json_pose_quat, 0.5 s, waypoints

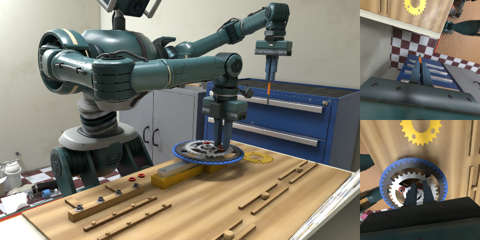R 441 23 73, 0 0 -100, 100 -1 0, 16. L 408 346 233, 0 0 -100, -100 -3 0, 4. Base. Camera 875 -647 321, -64 73 -23, 75 67 4
{"right": {"position": [0.441, 0.023, 0.073], "rotation": [0.001, 0.712, 0.702, 0.001], "gripper": 0.016}, "left": {"position": [0.408, 0.346, 0.233], "rotation": [0.002, 0.716, -0.698, 0.000], "gripper": 0.004}, "base": [0.000, 0.000, 0.000]}

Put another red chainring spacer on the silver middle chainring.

{"right": {"position": [0.441, 0.023, 0.078], "gripper": 0.027}, "left": {"gripper": 0.000}}
